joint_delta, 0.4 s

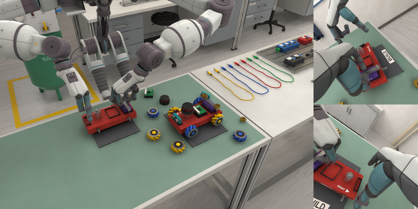R joints 88 83 -75 135 46 -63 62, 565 -333 133, -1 0 -100, 100 0 -1, 85, tips 22 -14 152, 21 129 153, 9 54 93. L joints 106 26 -96 107 87 -46 -10, 571 -160 85, -5 -1 -100, -1 100 -1, 3, tips 24 -41 134, 27 -74 136, 9 -56 79. Torso joints 451. Base. Camera 1369 -455 780, -67 38 -64, 50 86 -1

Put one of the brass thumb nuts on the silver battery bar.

R499499499498499500500499t500500500i500500500m500500501 L530503514512528482508511t500507500i499492499m500501510 B500500500
